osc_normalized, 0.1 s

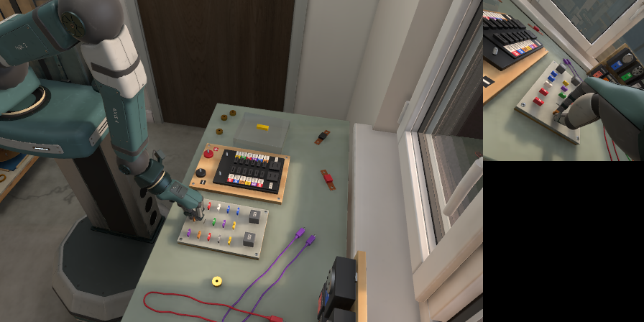R 93 416 731, 1 9 -100, 11 99 9, 0, tips 15 39 124, 17 54 125, 6 44 71. Base. Camera 586 675 1533, -66 -17 -73, -24 97 -1

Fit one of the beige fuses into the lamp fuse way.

[0.000, 0.000, 0.012, 0.000, 0.000, 0.000, 1.00, 0.000, 0.000, 0.000, 0.000, 0.000, 0.000, 0.000, 0.000, 0.000, 0.000, 0.000, 0.000]
